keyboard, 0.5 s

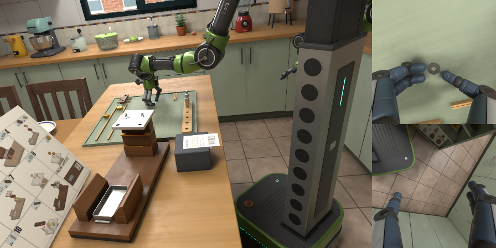R 511 530 1303, -24 91 34, -52 -42 74, 126, tips 0 -75 146, 12 74 147, -12 74 147. L -221 518 1221, 0 100 0, 44 0 90, 27, tips 0 22 128, 12 -22 131, -12 -22 131. Base. Camera 1386, -5 47 88, 99 11 0

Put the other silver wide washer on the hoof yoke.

L> x14 thumb 0 -8 0 index 0 9 0 middle 0 9 0
